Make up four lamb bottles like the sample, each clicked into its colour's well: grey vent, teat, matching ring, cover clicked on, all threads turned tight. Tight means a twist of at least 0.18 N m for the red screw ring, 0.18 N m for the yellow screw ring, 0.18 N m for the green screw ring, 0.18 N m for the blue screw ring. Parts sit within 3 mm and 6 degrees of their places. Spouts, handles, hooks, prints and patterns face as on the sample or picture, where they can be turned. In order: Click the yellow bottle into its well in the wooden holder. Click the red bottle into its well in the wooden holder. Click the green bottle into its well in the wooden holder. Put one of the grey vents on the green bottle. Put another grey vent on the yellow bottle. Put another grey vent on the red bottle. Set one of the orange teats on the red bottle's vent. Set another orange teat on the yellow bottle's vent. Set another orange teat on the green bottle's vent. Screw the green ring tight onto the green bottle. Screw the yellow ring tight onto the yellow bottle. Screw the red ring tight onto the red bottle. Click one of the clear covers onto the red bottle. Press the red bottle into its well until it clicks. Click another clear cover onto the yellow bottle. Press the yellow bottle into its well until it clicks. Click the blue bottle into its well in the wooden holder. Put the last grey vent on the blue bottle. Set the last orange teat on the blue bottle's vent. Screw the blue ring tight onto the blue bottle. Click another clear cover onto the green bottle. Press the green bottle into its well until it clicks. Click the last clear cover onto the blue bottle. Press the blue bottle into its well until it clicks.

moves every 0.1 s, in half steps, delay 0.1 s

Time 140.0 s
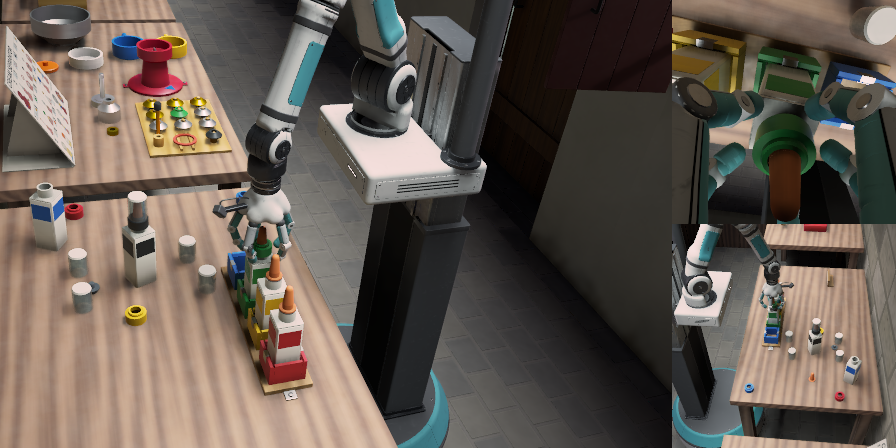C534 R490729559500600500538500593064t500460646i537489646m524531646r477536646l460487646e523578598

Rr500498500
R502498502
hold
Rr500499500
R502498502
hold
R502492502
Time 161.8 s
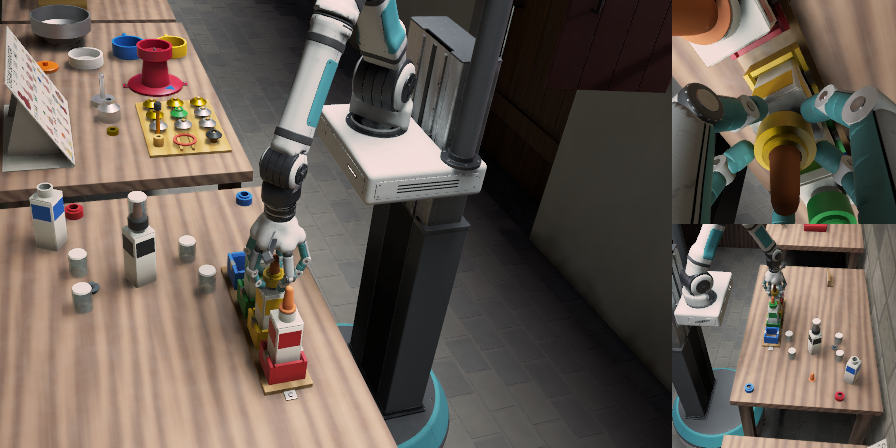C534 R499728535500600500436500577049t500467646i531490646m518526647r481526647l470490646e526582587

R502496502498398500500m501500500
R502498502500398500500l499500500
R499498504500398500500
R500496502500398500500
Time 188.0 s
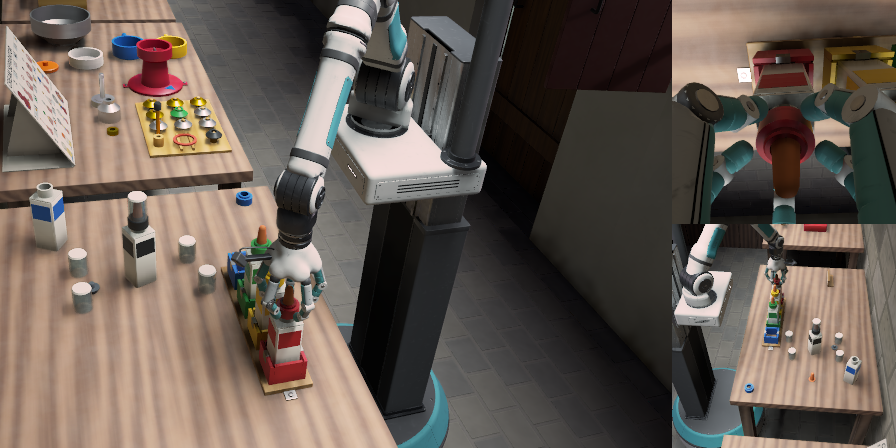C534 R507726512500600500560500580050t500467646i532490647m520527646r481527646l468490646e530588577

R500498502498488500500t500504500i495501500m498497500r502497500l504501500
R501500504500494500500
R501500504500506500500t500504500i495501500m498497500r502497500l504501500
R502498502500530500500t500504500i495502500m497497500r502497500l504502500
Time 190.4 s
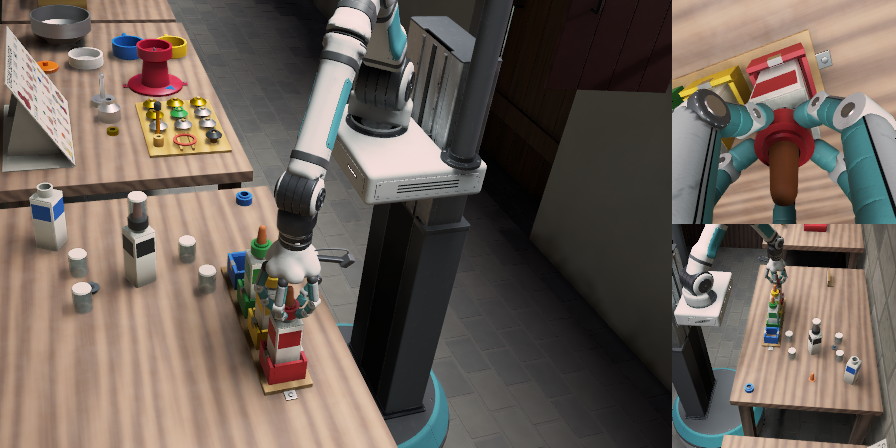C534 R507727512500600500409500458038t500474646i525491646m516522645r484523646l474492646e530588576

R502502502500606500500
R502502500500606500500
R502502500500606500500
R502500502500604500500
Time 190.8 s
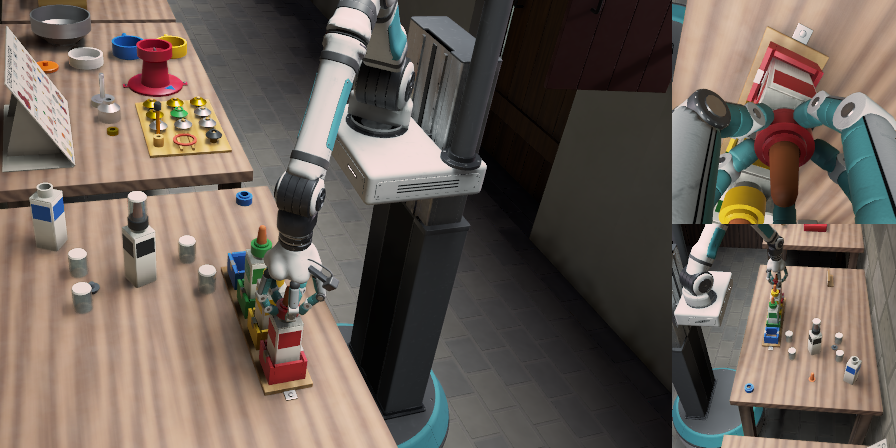C534 R507727512500600500407500536038t500474645i525492646m516522645r484523646l475492646e530588576

R502500502500604500500
R502502502498606500500
R502502502498606500500
R502500502500596500500t500513494m489484491r511482490l519507490
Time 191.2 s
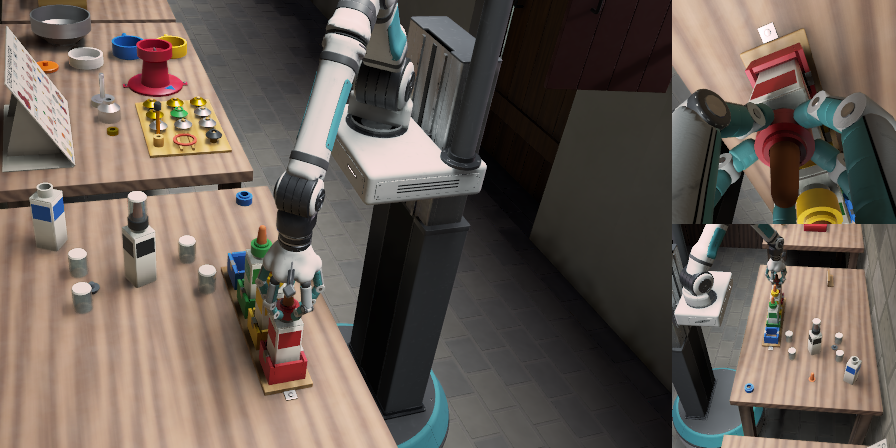C534 R507727512500600500461500592038t500474645i525491646m516522646r484523646l475492646e530588576

R502502502500580500500
R502502502500554500500
hold
R502500502500504500500
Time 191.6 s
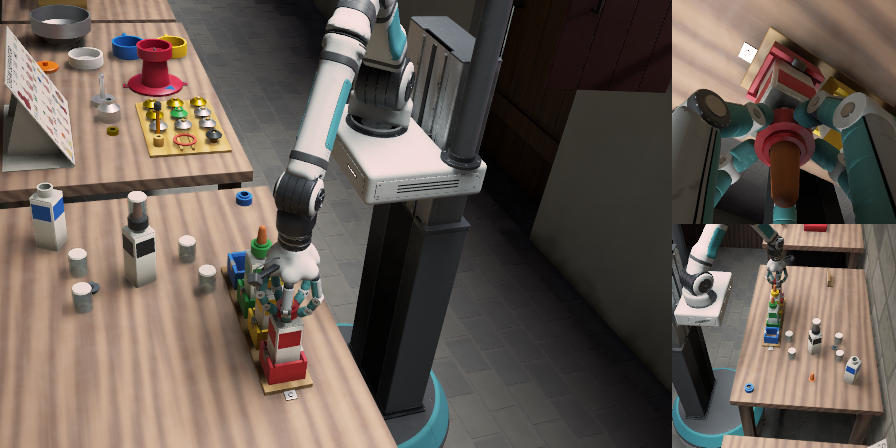C534 R507727512500600500511500599038t500474646i525491646m516522646r484523646l475492646e530588576

hold
Ri481506490m489485491l519506490
R502502502500500500500t500506497i490503496m494493496r505491496l509503496
R502502502500502500500t500499500i499500500m500500501r500500501l500500501
R502504502500502500500i501500500m500501500r500501500l499500500
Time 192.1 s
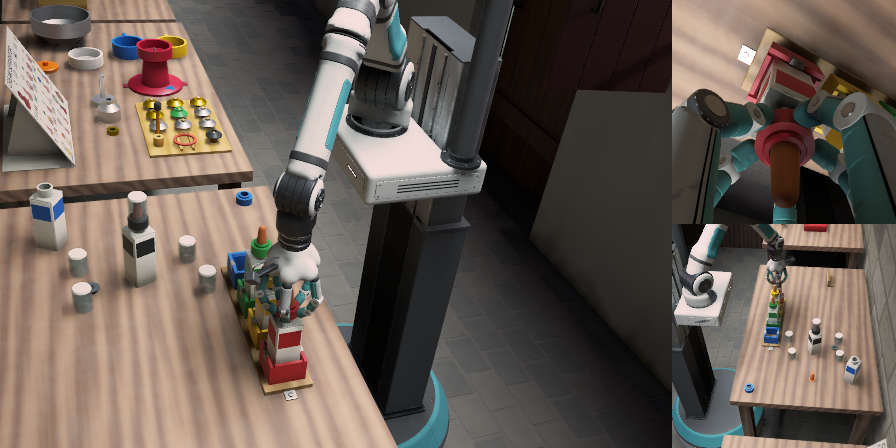C534 R507727512500600500512500599039t500473646i526491647m517522646r484523646l474492646e530588576

Rr499501500
R502504502500498500500t500499499m500500499l499500499
R502504502500492500500t500498500i501500500m501501500r499501500l499500500
R502502502500476500500t500497500i502499500m502502500r498502500l497499500
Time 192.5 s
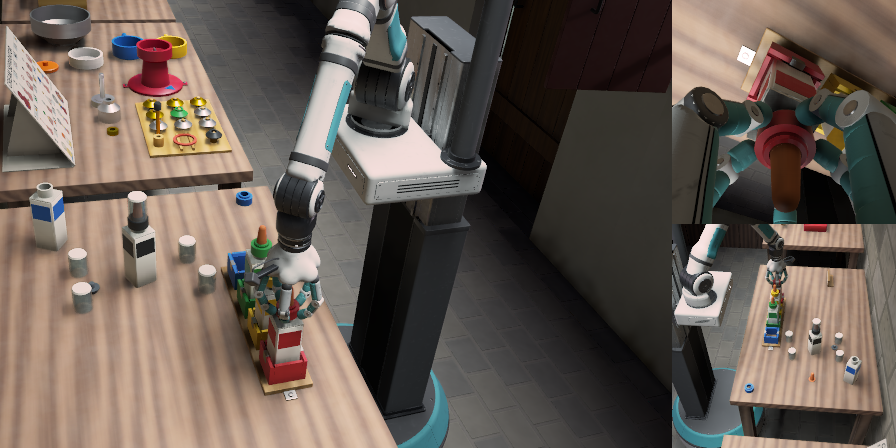C534 R507728512500600500508500600043t500471645i528491647m518524646r483525646l472491646e529589576

R502500502500454500500i503499500
R502498502498430500500m501501500r499501500
R502496502498410500500
R502496502500400500500t500499501i502500500r499500500l499499500
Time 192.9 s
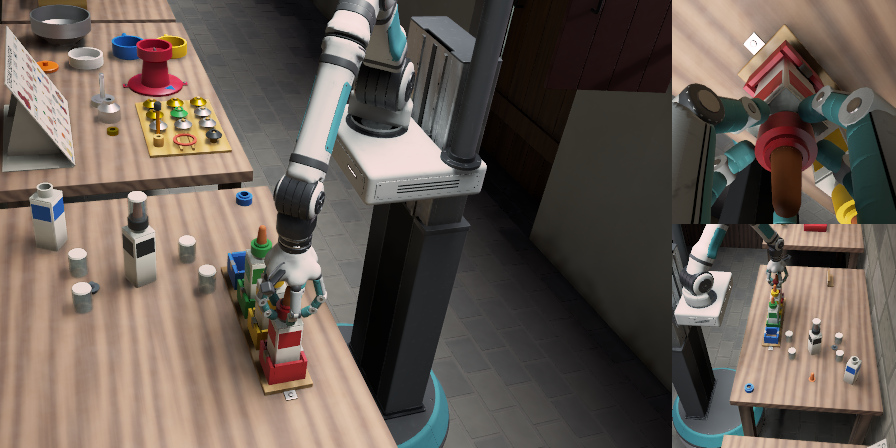C534 R507728512500600500462500592047t500469646i530490647m519525646r482527646l470491646e529589576

R502496502500396500500t500498501m500501500
R502496502500394500500
R499496504500394500500
R499496504500394500500m500501501l499500501
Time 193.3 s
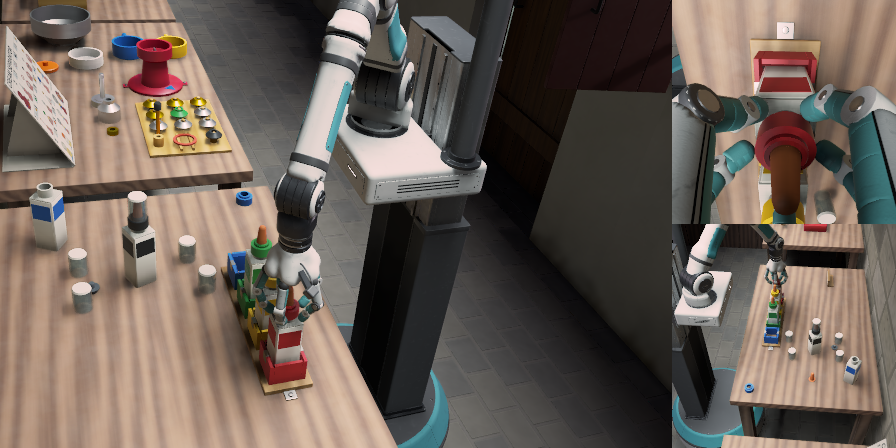C534 R507728512500600500407500537049t500468646i531490647m519526646r481526646l469490646e530588576

R502496502500396500500
R502496502500396500500
R502496502500394500500
R501496504500394500500
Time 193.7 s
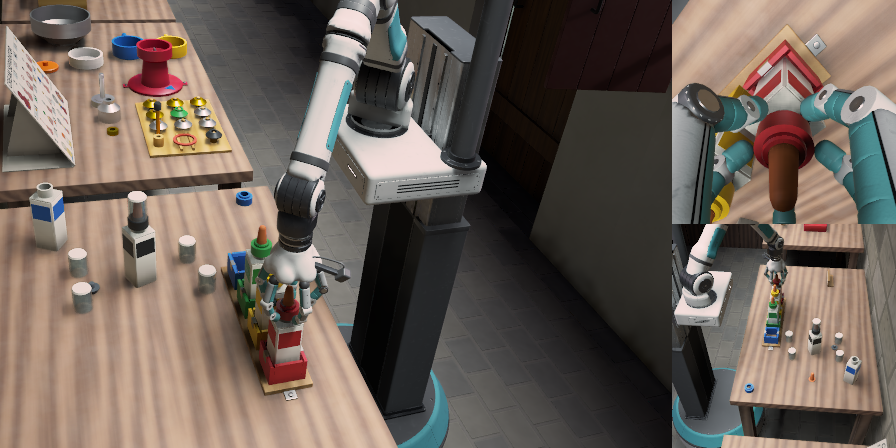C534 R507727512500600500413500450049t500468647i531490647m519527647r481526646l468490647e530588576

R501498504500396500500
R500498502500396500500
R500496502500396500500
R500496502500396500500
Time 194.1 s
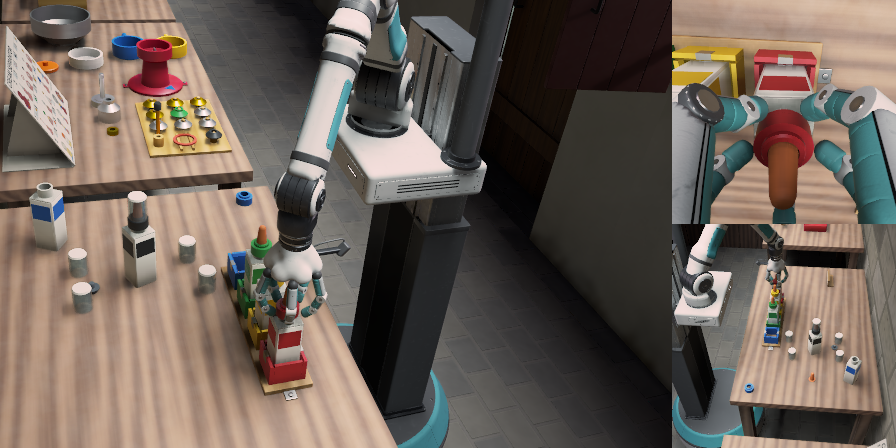C534 R507727512500600500465500406049t500468647i531490647m519527647r481526646l468490647e530588576

R501496504500394500500
R502496502500394500500
R502496502500396500500
R500496502500396500500
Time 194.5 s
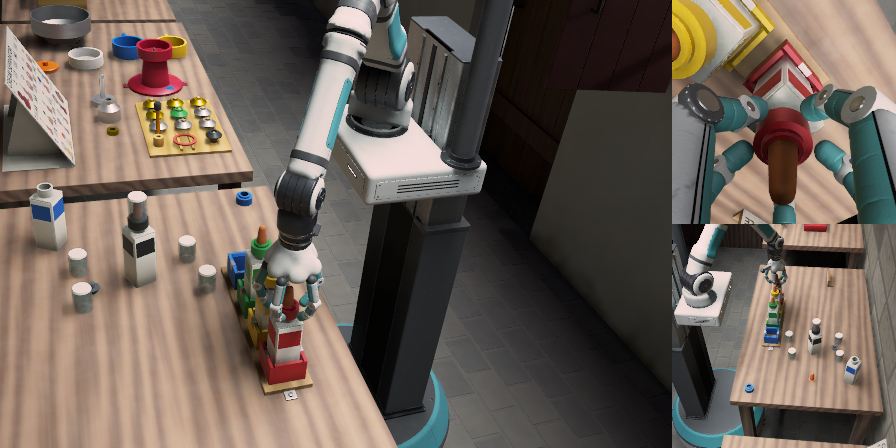C534 R507727512500600500543500410049t500468647i531490647m519527647r481526646l468490647e530588577

R500496502500406500500
R500498502500424500500
R502498502500452500500
R502498502500480500500
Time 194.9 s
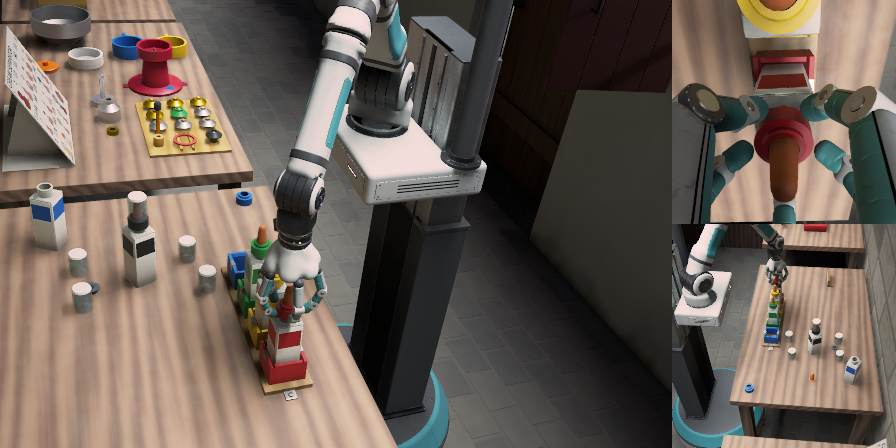C534 R507727512500600500585500447049t500468647i531490647m519527647r481526646l468490647e530588577

hold
hold
R502498502498494500500t500502500i497501500m498497500r501498500l503501500
R502500502498488500500t500505500i495502500m497495500r502496500l506502500
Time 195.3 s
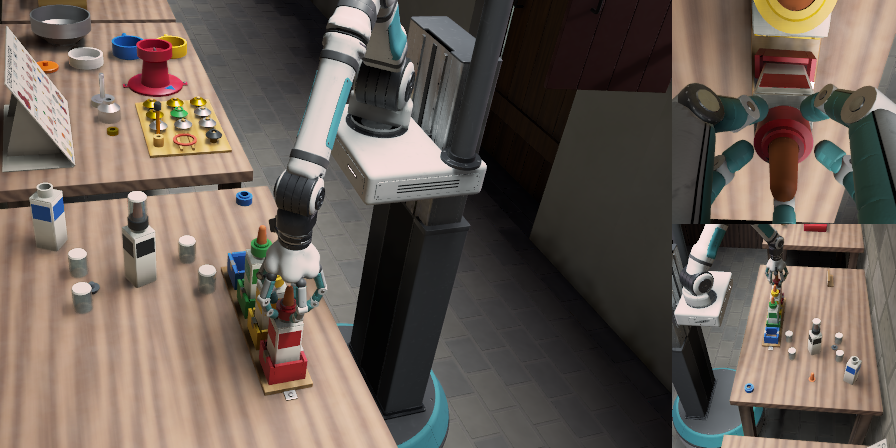C534 R507727512500600500587500452047t500468647i530490647m519526647r481526646l469490647e530588577

R501500504500494500500m497495500
R499500504500506500500t500505500i495502500m496495500r503496500l506502500
R502498502500528500500t500499500i495501500m496495500r503496500l501500499
R502500502500552500500t500503499i496501498m497496498r502497499l505501498
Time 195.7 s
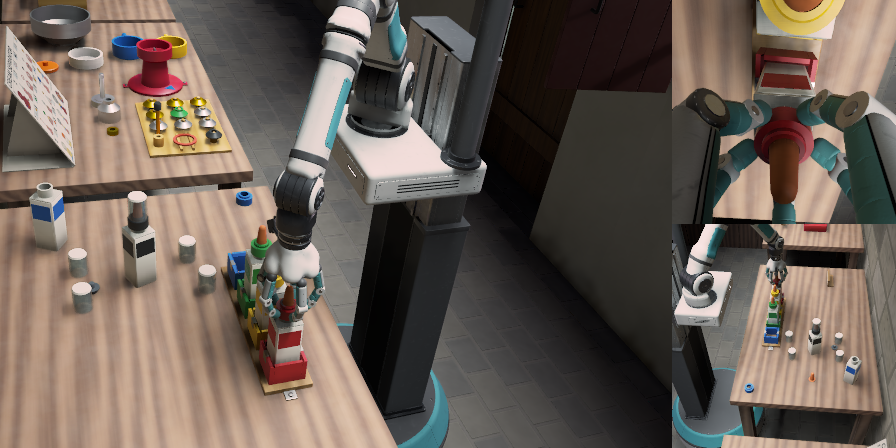C534 R507727512500600500584500445041t500471647i527491647m517522648r483523647l472492648e530588577

R502502502500578500500t500509496i488504494m492490494r506491495l514503494
R502502502500596500500t500515493i482507490m488484489r511485491l521506490
R502502502500602500500t500516492i480507489m487482488r512483489l523507488
R502502502500604500500t500515493m487483489
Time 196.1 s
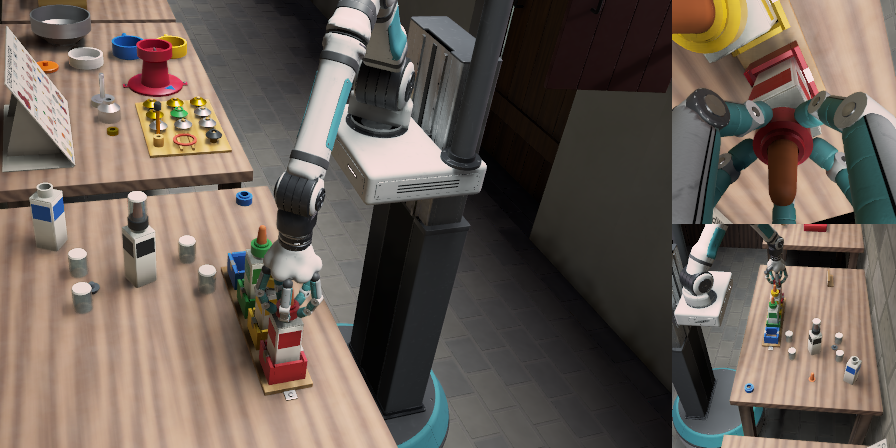C534 R507727512500600500531500405037t500473646i525492646m516521647r484522646l473492647e530588576

R502502502500604500500r511483490
R501502504500604500500
R501504504500606500500l522506489
R501504504500606498500
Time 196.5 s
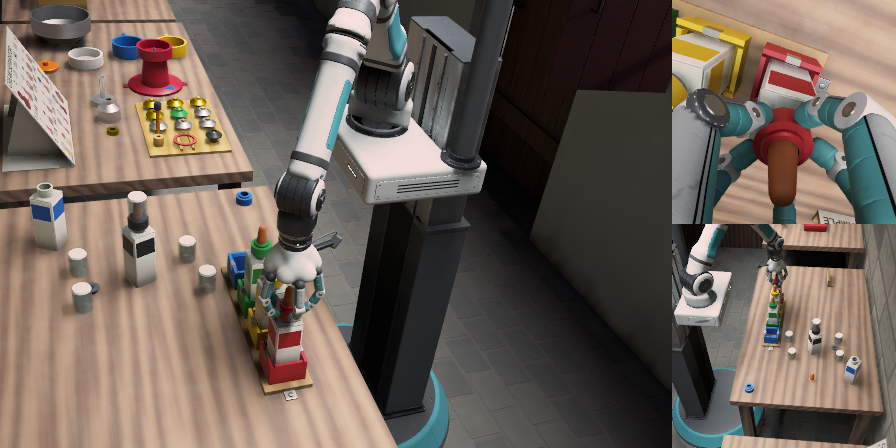C534 R507727512500600500445500416037t500473646i525492646m516521646r485522646l474492647e530588576

R501504504498604498500
R504504503498604500500
R504504503500604500500i481508490m486484489r509482490
R504504503500606500500
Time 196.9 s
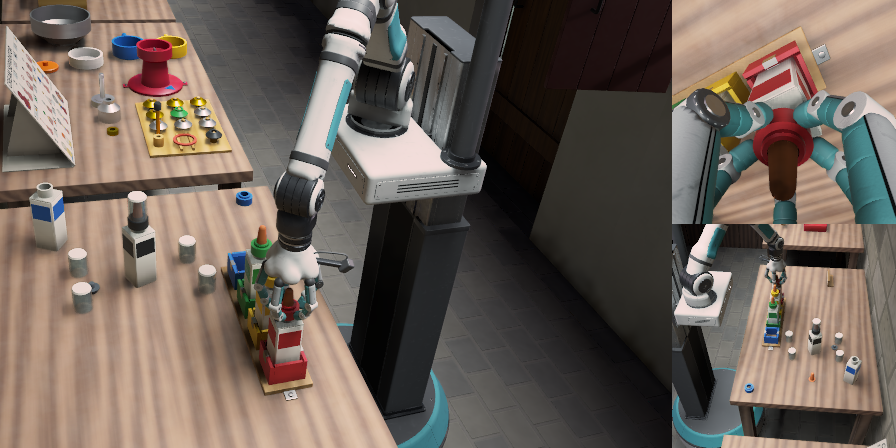C534 R507727512500600500405500470037t500473646i525491646m517520646r485523646l474493646e530588576

R504504503500606500500
R502504502500606500500m485484489r508481490l523504489
R502504502498600500500i482510490m483485489r507480490l523501489
R502504502498586500500i484515490m479488488r503478490l524496489
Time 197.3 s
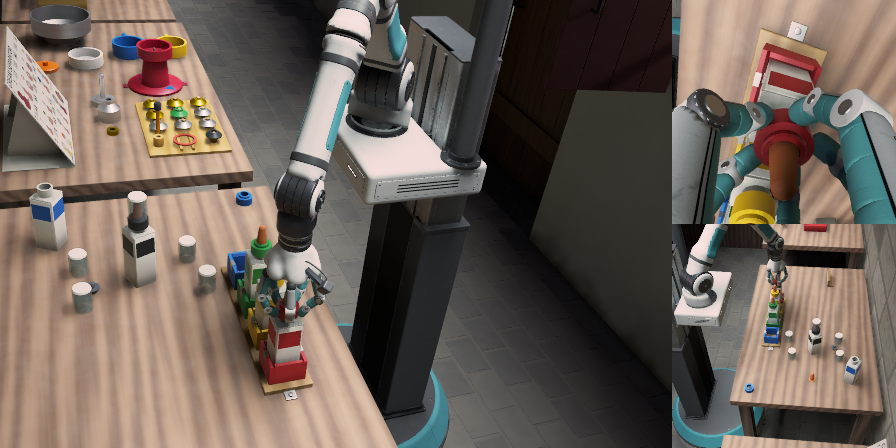C534 R507728512499600500414500551037t500474646i521484645m522515646r491526645l473501646e530588576

R503504505500570498500i487520491m477491489r500475490l526490489
R503504505500552498500i490524492m475494490r496474491l526484490
R503504505500536500500i489523491m475495490r496473490l527483489
R503502505500520500500i489522491m474496490r495473490
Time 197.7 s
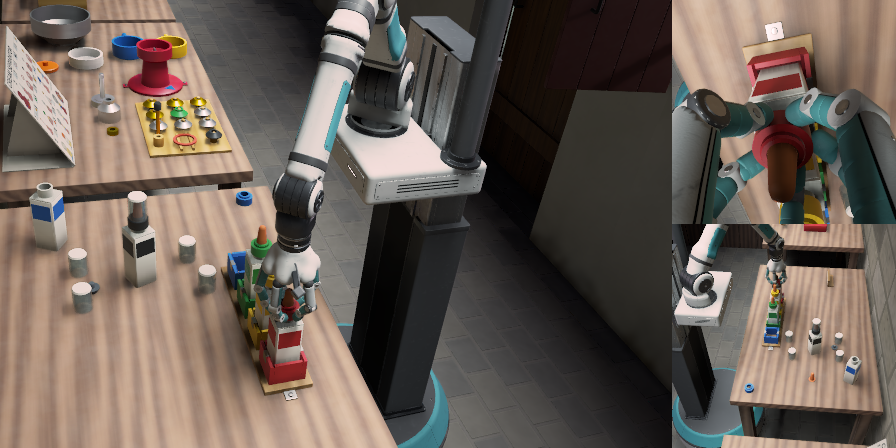C534 R506728512500600500433500574037t500473646i522487645m521515645r492526645l472502645e529588576

R504502503500510500500
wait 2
Rt500509496i491509495m485496495r499484495l518492494
R505504505t500502499i499502499m498499499r500497499l503499499
Rt500499500i501500500m501500500r499500500l500499500
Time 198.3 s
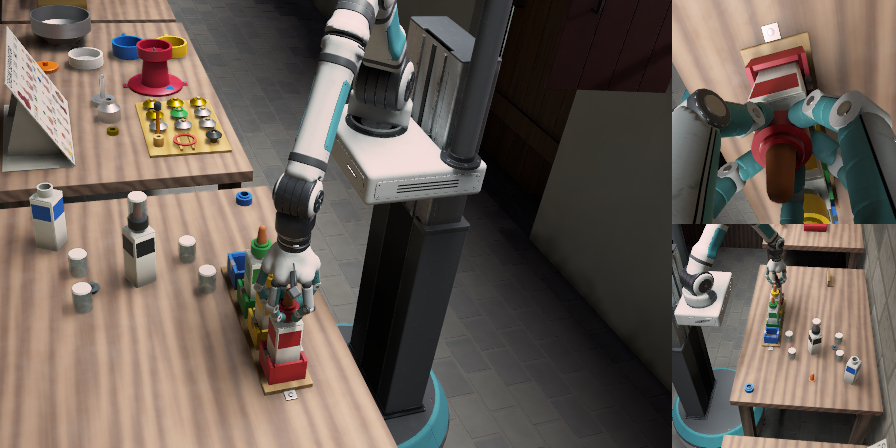C534 R506728512500600500435500576037t500473646i522487645m521515645r493527645l471503645e529589576

Rm500501500r498500500l499499500
Rt500499500i501501500r498500500
Rt500499500m499501500r498500500l499498500
Rt500496500i504500500m500504500r496502500l496497500
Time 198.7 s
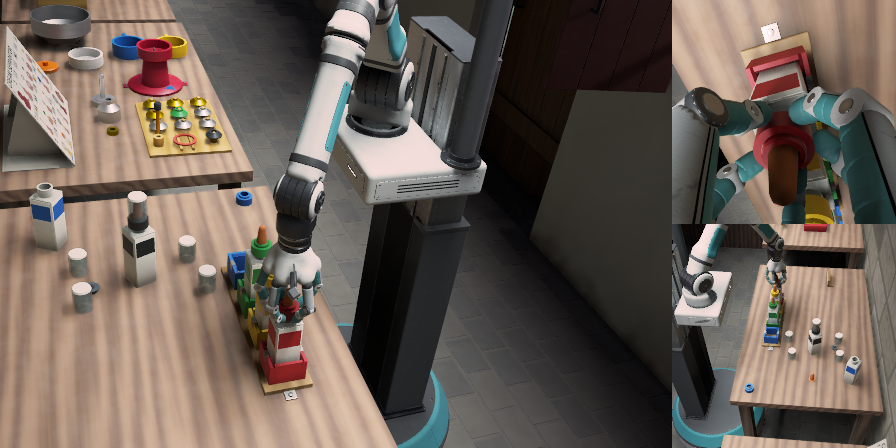C534 R507728512500600500436500577042t500471646i524487646m523516645r492529645l470502645e529589576

Rt500494500i508500500m501509500r493503501l495493501
Ri509501500m501510500r490501501l497491501
Ri507502501m498510501r492499502l499492501
Ri503502501m497505501r495498501l500494500
